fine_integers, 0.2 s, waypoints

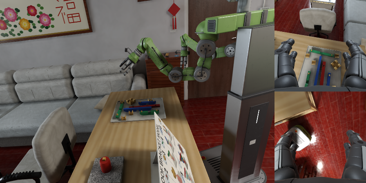R 636 38 216, 1 4 -100, 82 -58 -2, 126, tips 18 -74 147, 18 74 147, -18 74 147, -18 -74 147. L 356 697 365, 13 75 -65, 99 -16 0, 126, tips 18 72 147, 18 -72 147, -18 -72 147, -18 72 147. Base. Camera -843 881 705, 89 -20 -40, -27 -96 -12
63553,3819,21591,-27629,-14255,-421,12610,1842,-7383,14668,1842,7364,14674,-1842,7364,14674,-1842,-7364,14674,35648,69697,36517,-18657,-15825,-8627,12610,1842,7246,14676,1842,-7247,14678,-1842,-7247,14678,-1842,7244,14680,0,0,0

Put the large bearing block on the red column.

63532,4034,21569,-27631,-14265,-429,12610,1842,-7381,14668,1842,7363,14674,-1842,7363,14674,-1842,-7363,14674,37251,69236,33337,-18463,-16830,-8114,10729,1842,6146,14676,1842,-6047,14678,-1842,-6046,14678,-1842,6044,14680,-5,35,1
